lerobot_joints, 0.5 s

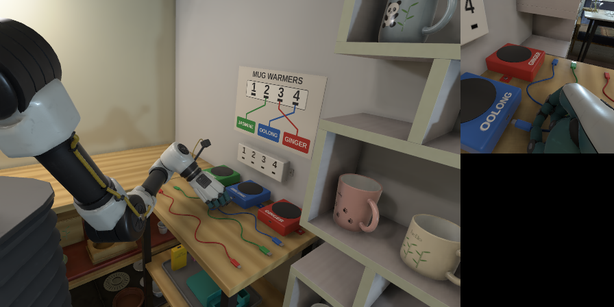R joints 23 11 73 -39 -101 140, 456 -470 14, 31 -43 -85, -75 -66 5, 0, tips 18 38 107, 19 50 109, 7 46 63, -10 44 55, -22 42 51. Torso joints 297. Base. Camera -296 -460 472, 94 -2 -35, 1 -100 8
{"j1.pos": 23.3, "j2.pos": 11.0, "j3.pos": 72.8, "j4.pos": -39.1, "j5.pos": -100.7, "j6.pos": 139.9, "grip.pos": 0, "thumb_x.pos": 17.7, "thumb_y.pos": 38.1, "thumb_z.pos": 107.0, "index_x.pos": 19.5, "index_y.pos": 50.1, "index_z.pos": 108.5, "middle_x.pos": 6.7, "middle_y.pos": 45.5, "middle_z.pos": 62.8, "ring_x.pos": -9.8, "ring_y.pos": 43.5, "ring_z.pos": 55.3, "little_x.pos": -22.0, "little_y.pos": 42.1, "little_z.pos": 50.6, "t1.pos": 297.3, "forward.pos": 0.0, "left.pos": 0.0, "turn_left.pos": 0.0}

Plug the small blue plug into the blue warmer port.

{"j1.pos": 25.5, "j2.pos": 10.7, "j3.pos": 68.8, "j4.pos": -41.0, "j5.pos": -101.7, "j6.pos": 139.8, "grip.pos": 0, "thumb_x.pos": 18.8, "thumb_y.pos": 48.3, "thumb_z.pos": 101.0, "index_x.pos": 21.4, "index_y.pos": 39.5, "index_z.pos": 100.7, "middle_x.pos": 6.6, "middle_y.pos": 45.5, "middle_z.pos": 62.2, "ring_x.pos": -10.0, "ring_y.pos": 43.0, "ring_z.pos": 55.4, "little_x.pos": -21.4, "little_y.pos": 41.3, "little_z.pos": 50.5, "t1.pos": 297.3, "forward.pos": 0.0, "left.pos": 0.0, "turn_left.pos": 0.0}
